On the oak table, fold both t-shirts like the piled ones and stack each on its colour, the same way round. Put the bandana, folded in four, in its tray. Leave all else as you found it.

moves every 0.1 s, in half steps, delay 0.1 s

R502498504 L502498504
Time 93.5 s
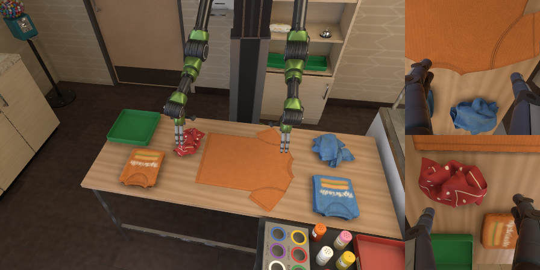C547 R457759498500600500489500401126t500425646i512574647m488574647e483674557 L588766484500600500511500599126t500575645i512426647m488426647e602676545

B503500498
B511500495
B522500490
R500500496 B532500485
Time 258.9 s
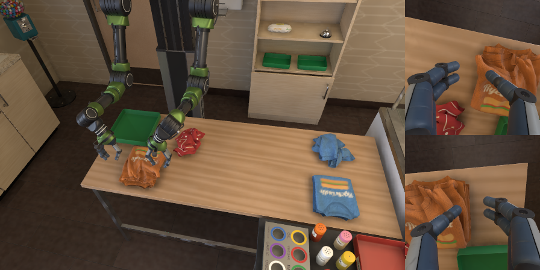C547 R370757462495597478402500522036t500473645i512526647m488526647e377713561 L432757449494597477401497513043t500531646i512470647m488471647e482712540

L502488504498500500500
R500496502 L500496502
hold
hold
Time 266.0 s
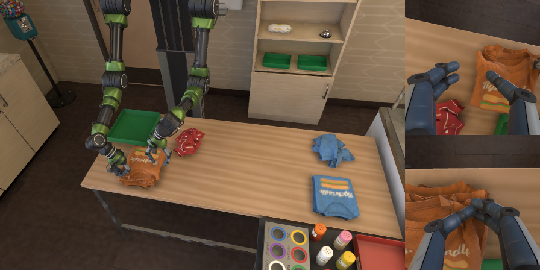C547 R380780450499600495401500514000t500497641i512505644m488506644e377698537 L432756449494597477401497513043t500531646i512470647m488471647e482713541

R476506504
R482504504498502500500
hold
hold
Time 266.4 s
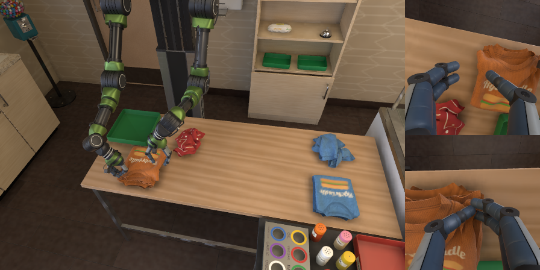C547 R377781450499600495401500515000t500497641i512505644m488506644e375697537 L432756449494597477401497513043t500531646i512470647m488471647e482713541

hold
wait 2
R496500502
R492502503
R490502503
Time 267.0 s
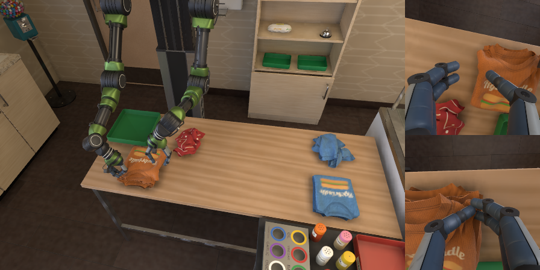C547 R376781450499600495401500516000t500497641i512505644m488506644e375697537 L432756449494597477401497513043t500531646i512470647m488471647e482713541

R490502505
hold
hold
R498498502t500514493i500487494m500486494
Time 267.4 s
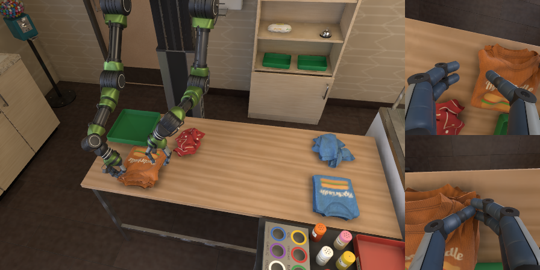C547 R375782450499600495401500516000t500497641i512505644m488506644e374697537 L432756449494597477401497513043t500531646i512470647m488471647e482713541

R498498502t500500501i500499499m500498499
Rt500490504i500507502m500506502
Rt500488504i500509502m500508502
Rt500488504i500508502m500508502
Rt500491503i500504501m500504501
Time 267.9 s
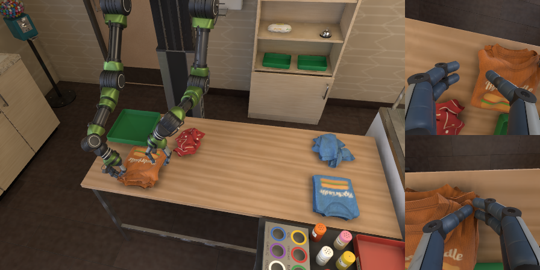C547 R374782450499600495401500516007t500488645i512512646m488512646e374697536 L432756449494597477401497513043t500531646i512470647m488471647e482713541

Rm500501500
R500498504t500493501i500502500m500502500
hold
Rt500495500i500502500
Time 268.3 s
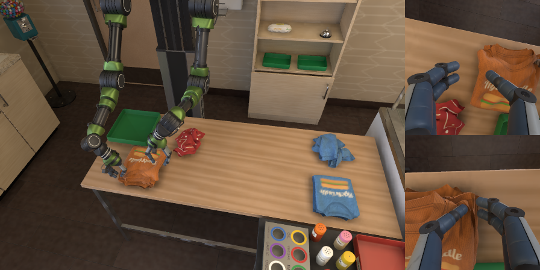C547 R374782450499600495401500516017t500481646i512515647m488515647e374697537 L432756449494597477401497513043t500531646i512470647m488471647e482713541

hold
Rt500496500i500502500m500502500
Rt500497500
R500496504i500502500
R498492504
R496488504m500501500
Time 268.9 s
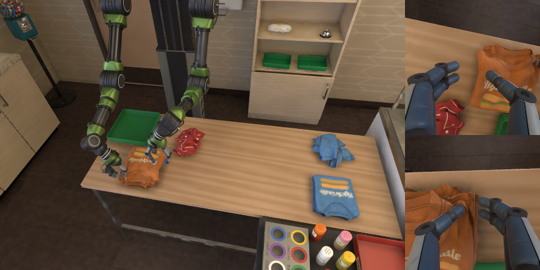C547 R374781451499600495401500516023t500478646i512518647m488518647e374697537 L432756449494597477401497513043t500531646i512470647m488471647e482713541

R495480507498502500500i500501500
R495470508t500501500i500501500m500501500
R495464512496504502500t500502500
R493458513494504503500i500501500m500501500
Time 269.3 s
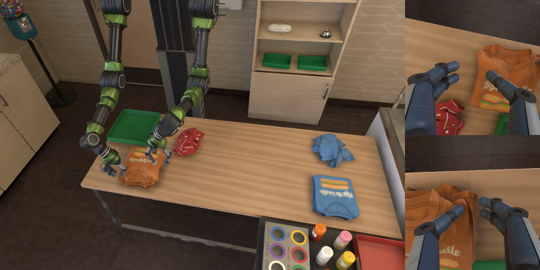C547 R373779451499600494401500516025t500477646i512519647m488519647e374699539 L432756449494597477401497513043t500531646i512470647m488471647e482713541

R493456515494504503500
R493456513492504501500i500501500m500501500
R493458517494504501500i500501500
R494458519492506501500t500499500i500501500m500502500
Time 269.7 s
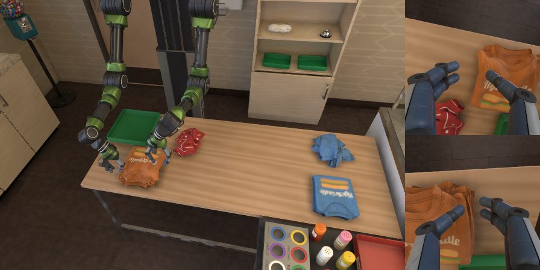C547 R372773453497600491402499518024t500479646i512520647m488520647e375703545 L432756449494597477401497513043t500531646i512470647m488471647e482713541

R494458525492506501500i500501500
R495460531492506501500i500501500
R495458537492508501500i500501500
R496458541490508501500t500499500i500502500m500501500
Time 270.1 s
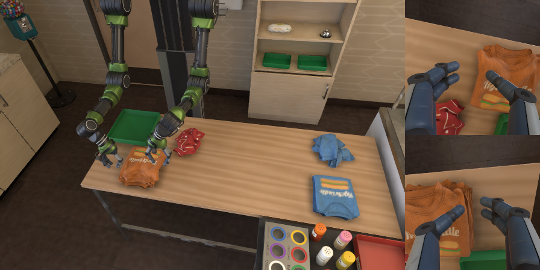C547 R371766456497599487402500521026t500478646i512521647m488521647e376708551 L432756449494597477401497513043t500531646i512470647m488471647e482713541

R496458545490510501500
R496458549490510501500t500498500
R497456553488510501500
R497458553488510501500
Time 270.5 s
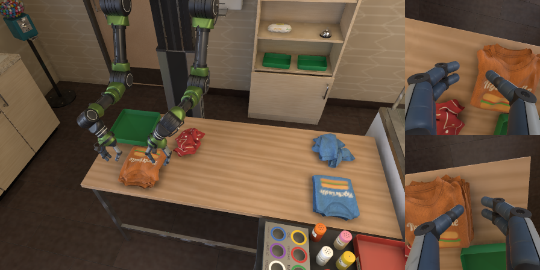C547 R370759463495598481404501527029t500476646i512523647m488522647e378713563 L432756449494597477401497513043t500531646i512470647m488471647e482713541

R498468540
hold
hold
hold
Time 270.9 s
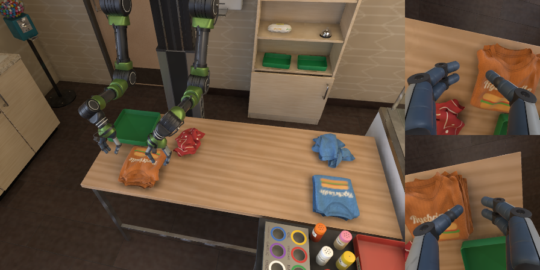C547 R370754469494597477405502530030t500476646i512523647m488522647e379716569 L432756449494597477401497513043t500531646i512470647m488471647e482713541

hold
hold
hold
B500503500
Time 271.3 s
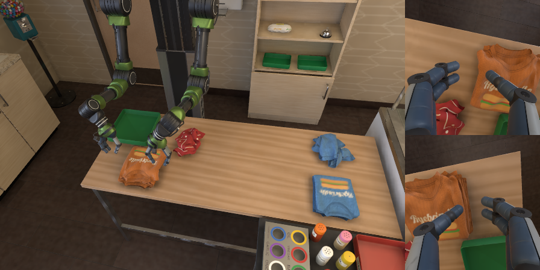C547 R370754469494597477405502530030t500476646i512523647m488522647e379716569 L432756449494597477401497513043t500531646i512470647m488471647e482713541

B500508500
B499515500
B499521499
B499527499
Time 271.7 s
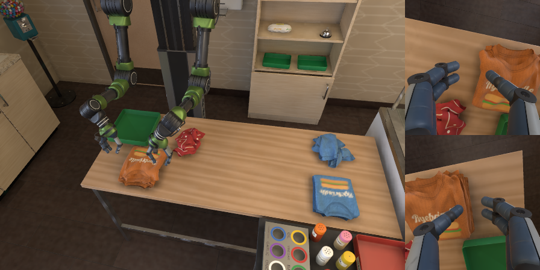C547 R373755468495597477405502530030t500476646i512523647m488522647e384716569 L436756449495597477401498513043t500531646i512470647m488471647e488713540

B499532499
B498537499
B498542499
B498547499
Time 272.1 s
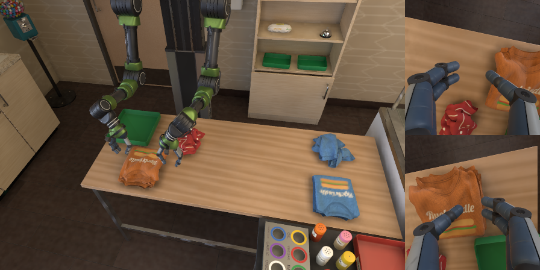C547 R386754466494597477405502531030t500476646i512523647m488522647e395716567 L448756447494597477401497513043t500531646i512470647m488471647e498713538

B498552498
B498556498
B498560498
B497563498
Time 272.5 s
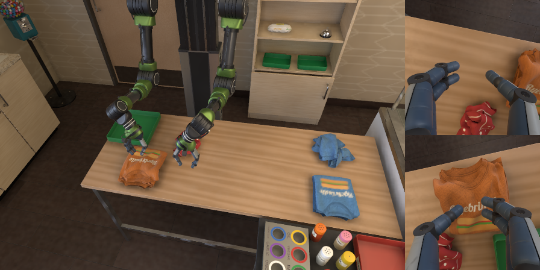C547 R406754463494597477405502531030t500476646i512523647m488522647e416716564 L468756443494597477401498514043t500531646i512470647m488471647e519713534

B497566498
B497568498
B497570498
B497572498
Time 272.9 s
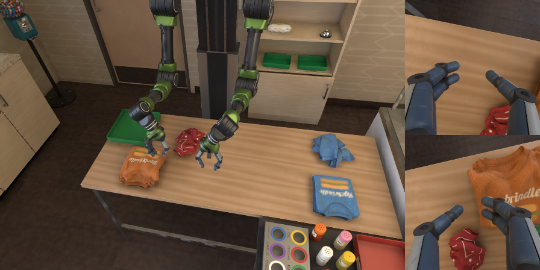C547 R437754459494597477405502532030t500476646i512523647m488522647e451716558 L499756438494597477401497514043t500531646i512470647m488471647e554713528

B497573498
B497573498
B497573498
B497573498
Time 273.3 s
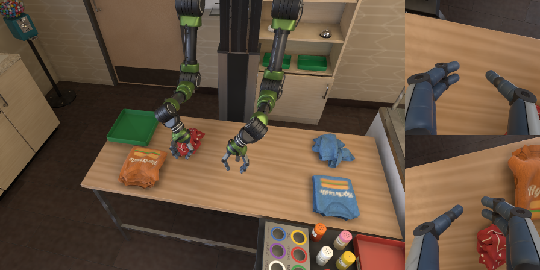C547 R463754454494597477405502532030t500476646i512523647m488522647e474716555 L525756433494597477401497515043t500531646i512470647m488471647e577713524

B497572497
B498570497
B498568498
B497566499
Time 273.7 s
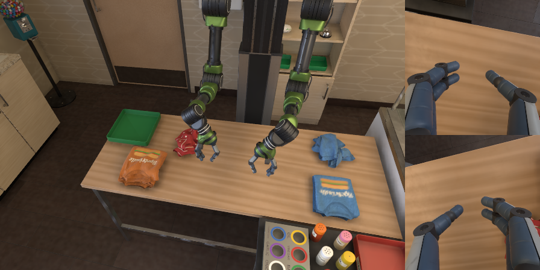C547 R496754449494597477406502533030t500476646i512523647m488522647e512716548 L558756427494597477401497516043t500531646i512470647m488471647e614713517

B497563498
B498559498
B498555498
B498552499
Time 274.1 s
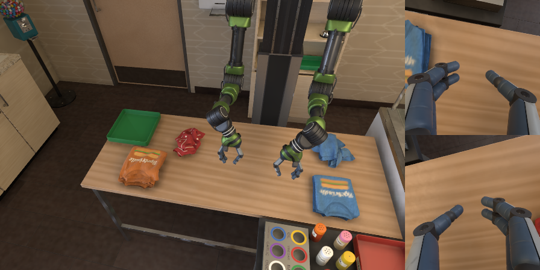C547 R522754444493597477406501534030t500476646i512523647m488522647e537716544 L584756422493597477401497516043t500531646i512470647m488470647e639713512

B498547499
B498542499
B498537498
B499532499
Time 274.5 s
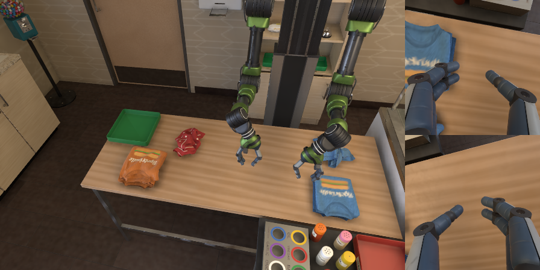C547 R539754441493597477406501534030t500476646i512523647m488522647e551716541 L601756419493597477401497516043t500531646i512470647m488470647e653713509

B499526499
B499520499
B499514499
B500508500
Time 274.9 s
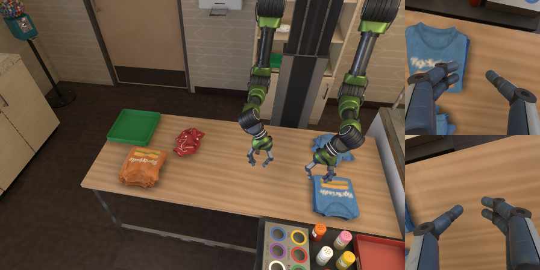C547 R551754439493597477406501534030t500476646i512523647m488522647e564716539 L612756417493597477401497517043t500531646i512470647m488470647e666713506

hold
hold
hold
hold
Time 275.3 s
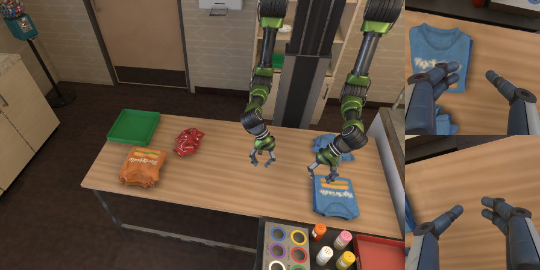C547 R552754438493597477406502534030t500476646i512523647m488522647e565716539 L613756416493597477401497517043t500531646i512470647m488470647e667713506

hold
hold
R519500510502504498500 L519500514502500500500
R536502519502508498500 L535502527506500499500
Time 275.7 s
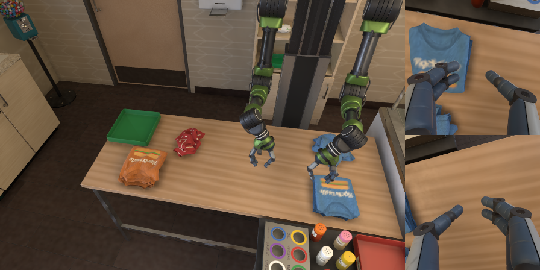C547 R552754438493597477406502534030t500476646i512523647m488522647e565716539 L613756416493597477401497517043t500531646i512470647m488470647e667713506

R550504526504512496500 L548504538508500497500
R555504529504514496500 L552504544508502497500
R557506529504514496500 L554504543508502497500
R557504527504514496500 L554506545508502497500
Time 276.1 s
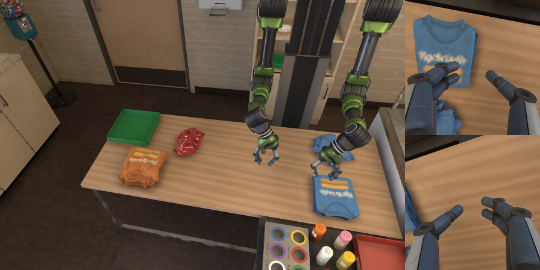C547 R559755442494598479408503540030t500476646i512523647m488522647e568717544 L620757422494598481402498517043t500531646i512470647m488470647e670715511

R557506527504514496500 L554506543508500497500
R557506527504514496500 L554506543510500497500
R559506529506514495500 L554504543510500497500
R557504529506514495500 L554504543510500497500
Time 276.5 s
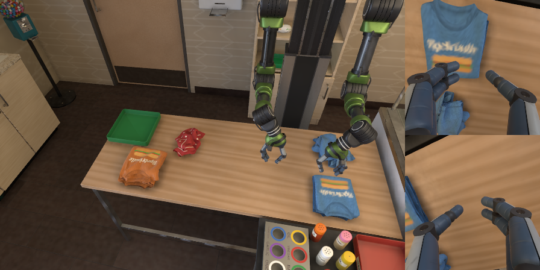C547 R567756446495598482411504546030t500476646i512523647m488522647e570718548 L627758428495599484402498518043t500531646i512470647m488470647e673716515

R557504529506514495500 L554506545510502497500
R557504529504514496500 L554506543508502497500
R557506529504514496500 L554506543508502497500
R557506529504514496500 L554504543508500497500
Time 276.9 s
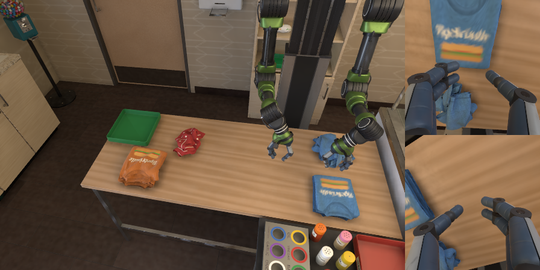C547 R576757450495599485415504553030t500476646i512523647m488522647e572719552 L636759434496599489402498518043t500531646i512470647m488470647e676718520

R557506529504514496500 L554506543510500497500
R557506529504514496500 L554504543510500497500
R557506529504516496500 L554506545510502497500
R557506529506514495500 L554504543510502497500
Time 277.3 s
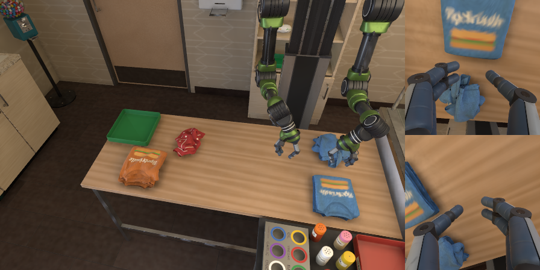C547 R585758454496599487420505560030t500476646i512523647m488522647e573720557 L645760441498600494402499518043t500531646i512470647m488470647e678719525

R557506529506514495500 L554506543508502497500
R555504527504514498500 L550506542508500497500
R540504521504510498500 L537504531506500497500
hold
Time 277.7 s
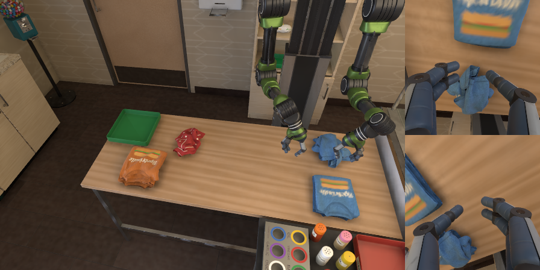C547 R594759458498600491425504566030t500476646i512523647m488522647e574720560 L653760448499600498402499519043t500531646i512470647m488470647e680719530

hold
hold
L500498502
hold
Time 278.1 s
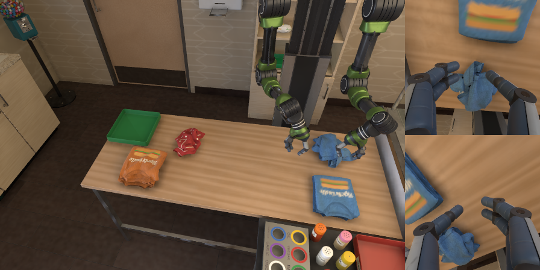C547 R596760460498600492427504568030t500476646i512523647m488522647e574720561 L656761450499600500402499519043t500531646i512470647m488470647e680720531

R500498504
hold
hold
L498500502
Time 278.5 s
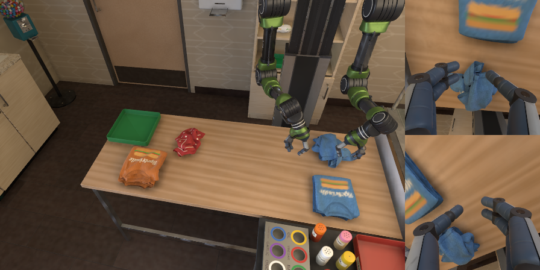C547 R597760460498600492427504568030t500476646i512523647m488522647e574720561 L656761450499600500402499519043t500531646i512470647m488470647e680720532

hold
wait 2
R518500502500496500500t500501500 L508492481498488500500
R536502501500492500500 L517486460494476501500t500499500i500501500
R550504502502488500500 L523482442492466503500
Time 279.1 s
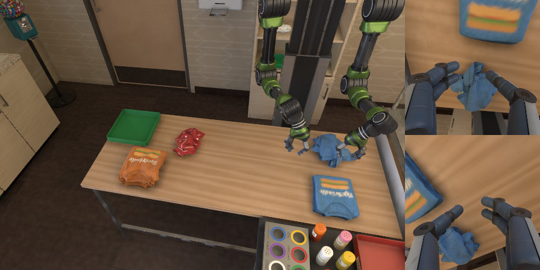C547 R598760460498600492426504567029t500476646i512523647m488522647e574720561 L656761449499600500401500516043t500531646i512470647m488470647e680720531

R556504501502486502500t500501500i500499500 L527480437492462503500m500502500
R558506501502484502500 L527480437492462503500m500501500
R558508501502484500500 L525480440490462503500t500499500i500501500m500501500
R558510501502484500500 L523482442490464505500
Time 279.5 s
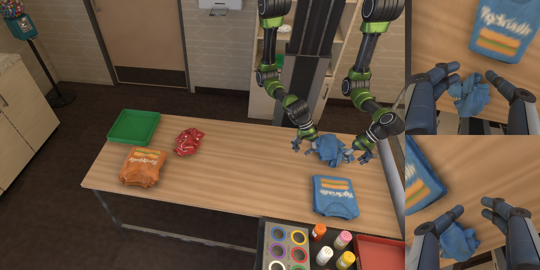C547 R608761459498600493420503561028t500477646i512522647m488522647e575720557 L661757437498600495400498494042t500530646i512471647m488471647e680719526

R558510503502484500500t500501500i500499500m500499500 L521482446490464505500
R556510503504484500500 L518482450490466505500
R558510501504484500500 L516484454492468505500
R560512501504484500500 L513486461492470505500
